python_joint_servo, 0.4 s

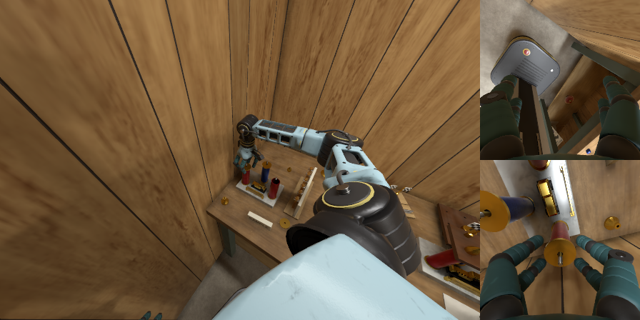R joints 44 66 -52 88 -106 85 107, 472 -419 906, 0 0 -100, 1 100 0, 42, tips 19 -29 131, 19 29 131, -19 29 131, -19 -29 131. L joints -42 12 0 132 -150 81 -40, 240 171 793, 11 -37 -92, 67 -65 34, 112, tips 19 66 131, 19 -66 131, -19 -66 131, -19 66 131. Torso joints 755. Base. Head -42 45. Camera 112 -56 1458, 53 -47 -71, -67 -74 0
right.servo_j([0.777, 1.157, -0.902, 1.533, -1.858, 1.483, 1.863])
right.gripper.move(0.042)
right.move_thumb(0.019, -0.029, 0.131)
right.move_index(0.019, 0.029, 0.131)
right.move_middle(-0.019, 0.029, 0.131)
right.move_ring(-0.019, -0.029, 0.131)
left.servo_j([-0.727, 0.204, 0.000, 2.309, -2.621, 1.411, -0.698])
left.gripper.move(0.112)
left.move_thumb(0.019, 0.066, 0.131)
left.move_index(0.019, -0.066, 0.131)
left.move_middle(-0.019, -0.066, 0.131)
left.move_ring(-0.019, 0.066, 0.131)
torso.move(0.755)
base.move(0.000, 0.000, 0.000)
head.move(-0.731, 0.784)

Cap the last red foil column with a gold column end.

right.servo_j([0.832, 1.214, -0.862, 1.621, -1.805, 1.585, 1.821])
right.gripper.move(0.043)
right.move_thumb(0.019, -0.030, 0.131)
right.move_middle(-0.019, 0.030, 0.131)
left.servo_j([-0.729, 0.204, 0.000, 2.310, -2.621, 1.411, -0.698])
